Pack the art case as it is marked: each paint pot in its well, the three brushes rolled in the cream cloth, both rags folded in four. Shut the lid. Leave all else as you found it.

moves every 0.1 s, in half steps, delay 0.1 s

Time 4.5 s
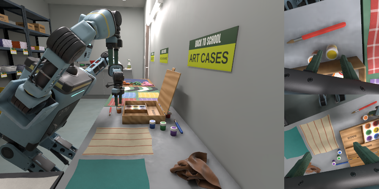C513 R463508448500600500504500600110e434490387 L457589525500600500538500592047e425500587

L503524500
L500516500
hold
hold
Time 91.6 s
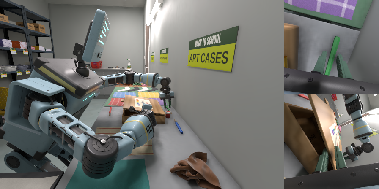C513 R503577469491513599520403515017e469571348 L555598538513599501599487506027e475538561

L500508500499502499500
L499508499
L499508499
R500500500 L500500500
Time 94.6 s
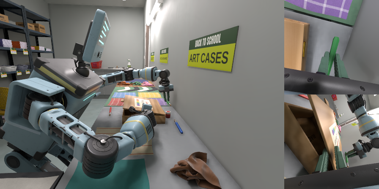C513 R503577469491513599520403515017e469571348 L552581535514599501599486506015e473531562

L496492421
L498498414
L499500412e522488454
L498500411
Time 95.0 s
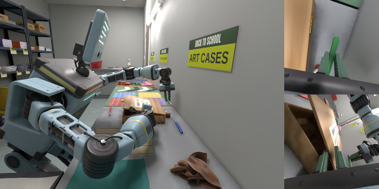C513 R503577469491513599520403515017e469571348 L552578519514599501599486506015e477529555

L498500411
L499502412
L499500412
L498500411e520494436
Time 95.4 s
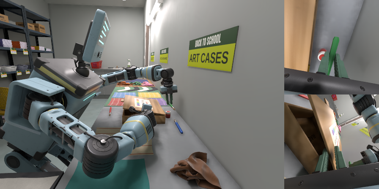C513 R503577469491513599520403515017e469571348 L551578499514599501599486507015e482528544

L498500411e516492435
L498500411e516494429
L498502414
L498502414
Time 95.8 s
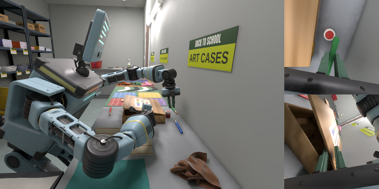C513 R503577469491513599520403515017e469571348 L551578479514599501599486507015e485527529

L492510417
L484520422
L478532434
L475544445
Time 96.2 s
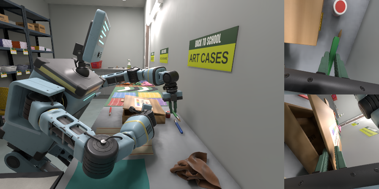C513 R503577469491513599520403515017e469571348 L549581461514599501599486507015e487529515

L478548462e504514482
L484546476
L491542492
L496540499500500500500
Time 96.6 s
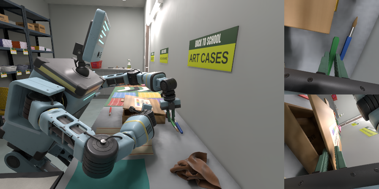C513 R503577469491513599520403515017e469571348 L545591452514599501599486507015e488532510

L499530501
L500518500
L500508500
hold
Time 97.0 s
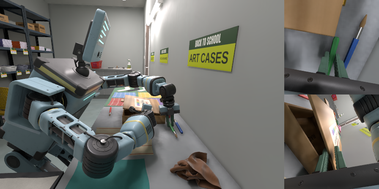C513 R503577469491513599520403515017e469571348 L544597451514599501599486507015e489536511

hold
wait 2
L499502501
L499504501
L499506499
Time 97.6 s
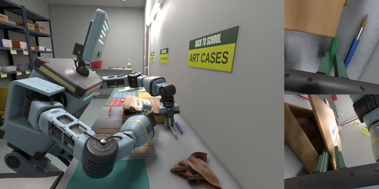C513 R503577469491513599520403515017e469571348 L544598451514599501599486507015e489536511

L499508499
L497508500
L499506501
L499504501
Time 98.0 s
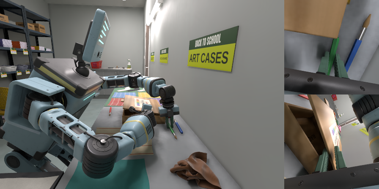C513 R503577469491513599520403515017e469571348 L544599451514599501599486507015e489537511

R500500500 L500500500
hold
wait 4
L500500500500500500513
hold
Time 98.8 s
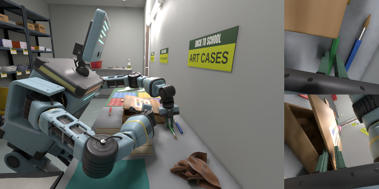C513 R503578469491513599520403515017e469571348 L544599451514599501599486507015e489537511

hold
hold
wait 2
L501488501
L503470500500500500523
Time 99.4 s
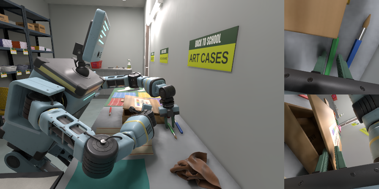C513 R503578469491513599520403515017e469571348 L544599451514599501599486507028e489537511

L508448500500496500500
L511432500500492500500
L514424503499484501500
L517426505499478501500
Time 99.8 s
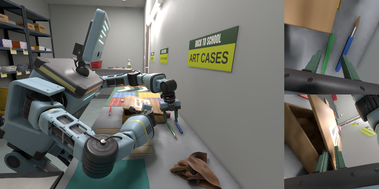C513 R503578469491513599520403515017e469571348 L545589451514599501599486510051e488533510

L514444511499474501500
L510464518499472501500e493478496
L505484524499470501500
L500496528497470503500
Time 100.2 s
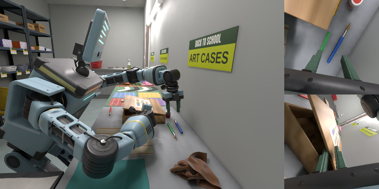C513 R503578469491513599520403515017e469571348 L548576454512599503595488528051e487527506

L500500531497470503500
L500500531499470501500
L499502530499470501500
L500500531499470501500
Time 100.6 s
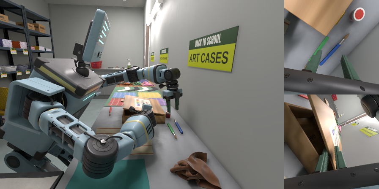C513 R503578469491513599520403515017e469571348 L548576460510599503586490550051e487527511

L500500531497470503500
L500500531497470503500
L499502530499470501500e496492524
L499500530499470501500
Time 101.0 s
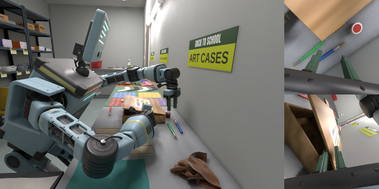C513 R503578469491513599520403515017e469571348 L548576467507600503573492568051e487527516

L499498530499472501500
L500502531497470503500
L499502530497470503500
L499500530499470501500
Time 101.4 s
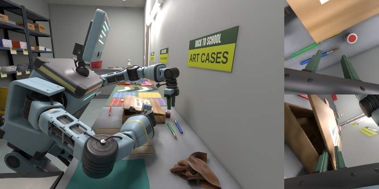C513 R503578469491513599520403515017e469571348 L548576474505600503555494583051e486526521

L500500528499470501500
L500500531499470501500
L500500531497470503500
L500500531497472503500
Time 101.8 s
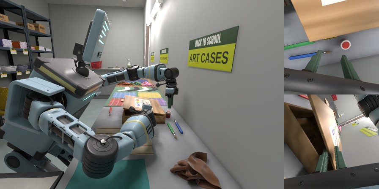C513 R503578469491513599520403515017e469571348 L548576482503600503531496595051e486526528

L499502530499472501500e496492518
L500502528499470501500e495496520
L500500528499470501500e495498520
L500506528499472501500
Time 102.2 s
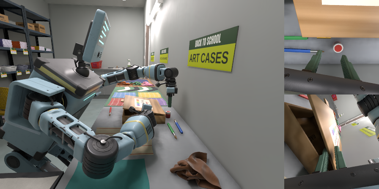C513 R503578469491513599520403515017e469571348 L548576487501600502512498599051e485526531

L499522521499480501500
L499536513499486501500
L501538507
L501530501
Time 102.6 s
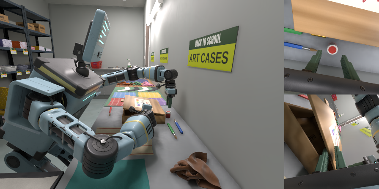C513 R503578469491513599520403515017e469571348 L548581492500600501495499600051e484528535

L500516500
hold
hold
hold
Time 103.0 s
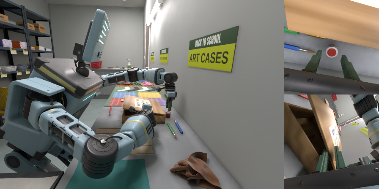C513 R503578469491513599520403515017e469571348 L548585492500600501495499600051e485530536

L500506500
L500512500
L499520499499498499500
L499524499
L499528501
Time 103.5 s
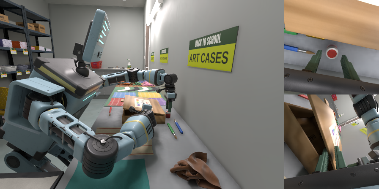C513 R503578469491513599520403515017e469571348 L548588492500600500494500600051e485531536

L499528501
L500522500
L500512500
L500506500
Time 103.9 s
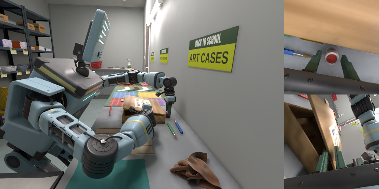C513 R503578469491513599520403515017e469571348 L548593492500600500494500600051e485534537

hold
hold
hold
L499500499499500501497
hold
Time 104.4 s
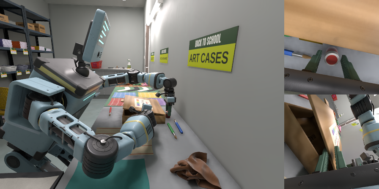C513 R503578469491513599520403515017e469571348 L548594492500600500494500600051e485534537

L500500500500500500497
L500500500500500500497
L500500500500500500497
L500500500500500500497
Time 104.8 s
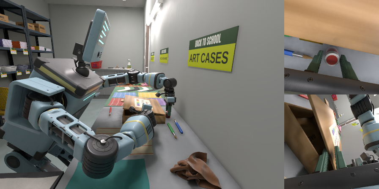C513 R503578469491513599520403515017e469571348 L548594492500600500494500600045e485535537

L500500500500500500497
L500500500500500500497
L500500500500500500497
L500500500500500500497
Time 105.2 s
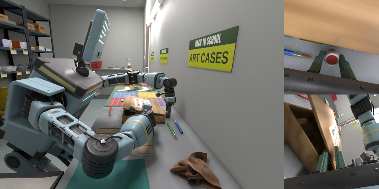C513 R503578469491513599520403515017e469571348 L548594492500600500494500600039e485535537

L500500500500500500497
L500500500500500500497
L500500500500500500497
hold
L500500500500500500497
hold
L500500500500500500497
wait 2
L500486500
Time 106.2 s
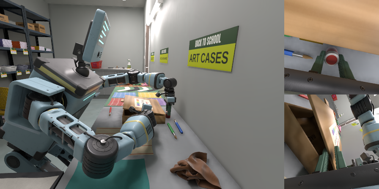C513 R503578469491513599520403515017e469571348 L548594492500600500494500600034e485535537

L500470500e497480500
L500446500e494470497
L499428501e494466494
L499420501e494464492
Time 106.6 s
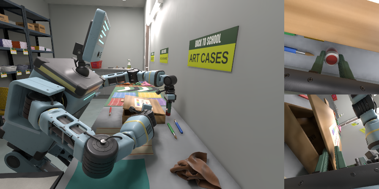C513 R503578469491513599520403515017e469571348 L548588492500600499494501600034e485531537

L497422509e491462494
L493432524
L486454543
L481472562
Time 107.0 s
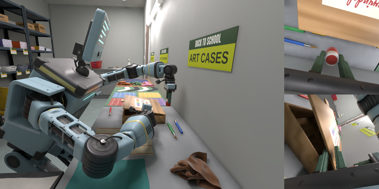C513 R503578469491513599520403515017e469571348 L547571495500600499494501600034e483523537

L475486577
L473494582
L473494582e467498565
L473494582e460496564
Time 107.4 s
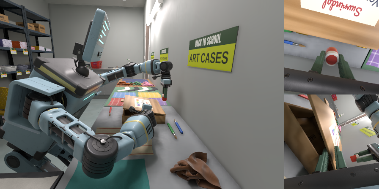C513 R503578469491513599520403515017e469571348 L542567510500600499494501600034e477522551

L473494582e461500560
L474494584e462506556
L474494584e460506553
L471494581
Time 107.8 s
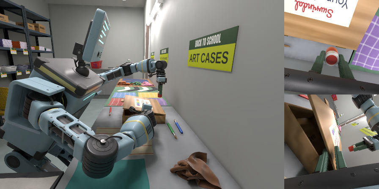C513 R503578469491513599520403515017e469571348 L536566529500600499494501600034e468522564

L466494578
L457496573
L450498568
L444500566
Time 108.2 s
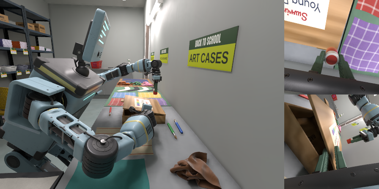C513 R503578469491513599520403515017e469571348 L528565546500600499494501600034e458525576

L441500563
L438500563e435516543
L438500563e434514539
L438500563e441526535
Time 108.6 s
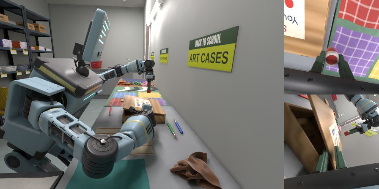C513 R503578469491513599520403515017e469571348 L515565560500600500494500600034e445529586

L440500562e444538532
L443500559e447536526
L447500554e448532522
L459500541
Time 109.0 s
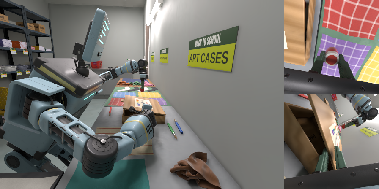C513 R503578469491513599520403515017e469571348 L501565574500600500494501600034e431536593

L473500527
L489498511
hold
L500500500
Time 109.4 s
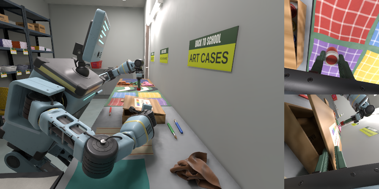C513 R503578469491513599520403515017e469571348 L495565580500600500494500600034e425539595

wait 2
R501496501500500503500
R501490501501500507500
R504482501503500511500
R507478501502502516500
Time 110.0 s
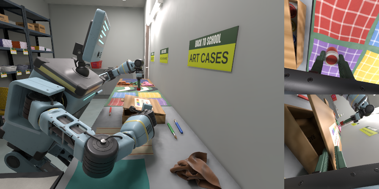C513 R503577469491513599523404514017e469571348 L495565580500600500494500600034e426539595

R510472501502502521500
R513466501503502525500
R516464501503502528500
R517464503503502528500
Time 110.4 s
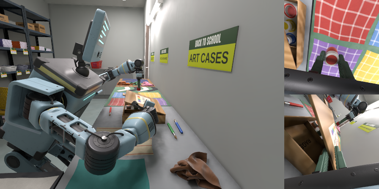C513 R505571469490509599538408513017e470569349 L495565580500600500494500600034e426539595

R520466503502504530500
R521468501502504530500
R523468503503504528500
R524470501503504528500e509480508
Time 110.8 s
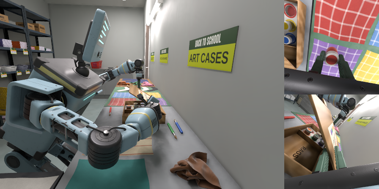C513 R509563469490506599557419511017e472565350 L495565580500600500494500600034e426539595

R525472503502504530500e509478508
R528474503502504530500e509478508
R528476503502504530500e510484513
R530476501502504530500e509484511
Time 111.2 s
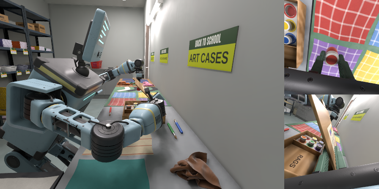C513 R515557470492502600575434508017e474560352 L495565580500600500494500600034e426539595

R533478501502504530500
R534478502500506528500
R534482502500506528500
R534484502502504530500
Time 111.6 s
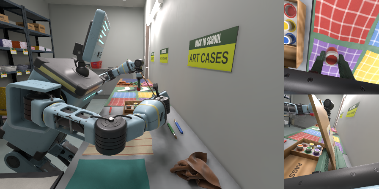C513 R521552470495500600588452505017e476557355 L495565580500600500494500600034e426539595

R535486501500504528500
R537488502500506528500
R538490501500506528500
R537494502499506530500
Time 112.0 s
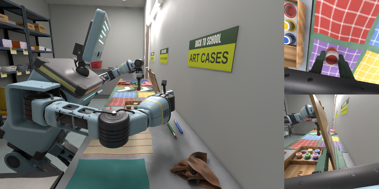C513 R530549471499499600597476501017e478553360 L495565580500600500494500600034e426539595

R537494502499506530500
R538496501499506530500
R538498501497506528500
R537500502497506528500
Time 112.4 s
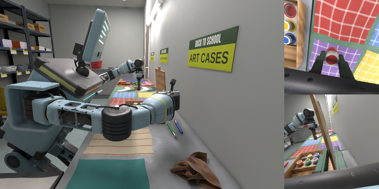C513 R538548471502500600600496498017e480550363 L495565580500600500494500600034e426539595

R535504504499504527500e507482527
R535504501499504527500
R530504501497504523500
R524504501497504517500
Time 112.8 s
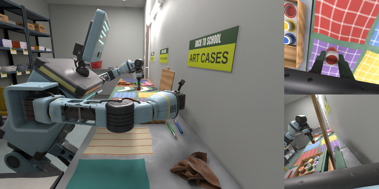C513 R546548472505502600598517494017e482547369 L495565580500600500494500600034e426539595

R516504501499502513500
R510504501500502508500
R506502500
hold
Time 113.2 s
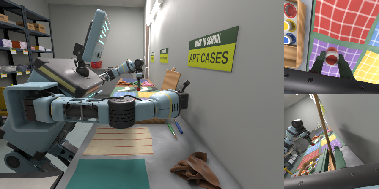C513 R550549472507504600596527492017e482546373 L495565580500600500494500600034e426539595

R500500500
hold
R499500499500500500514
R498500487
R498498470
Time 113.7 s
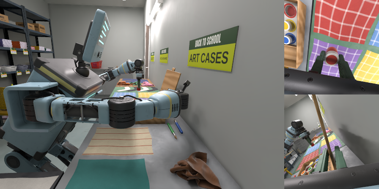C513 R550549472507504600596527492025e482546373 L495565580500600500494500600034e426539595

R497498449
R495498436
R495498445
R497498463
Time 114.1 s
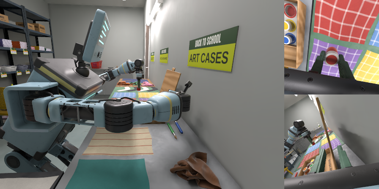C513 R549549462508504600596527492031e480546365 L495565580500600500494500600034e426539595

R498500484
hold
hold
hold
